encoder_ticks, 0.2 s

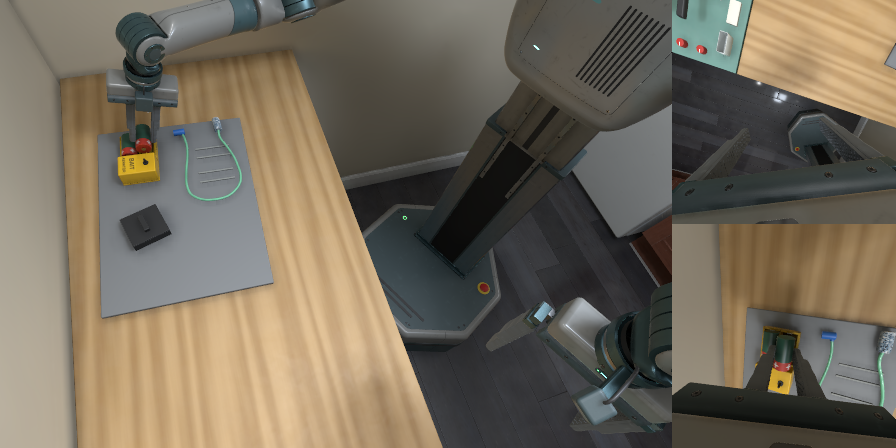R joints 25 46 -11 77 40 -84 119, 623 -615 929, 23 -13 -97, -83 49 -26, 32. L joints 78 51 -71 120 88 -101 68, 521 258 1168, 0 0 -100, 0 -100 0, 128. Torso joints 900. Base. Camera 820 85 1739, -40 -27 -88, -71 70 11
2330,2576,1924,2925,2505,1087,3397,32,2931,2626,1236,3412,3044,893,2817,128,900,0,0,2048

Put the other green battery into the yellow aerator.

2327,2569,1921,2909,2501,1104,3386,0,2930,2626,1236,3412,3044,893,2817,128,900,0,0,2048
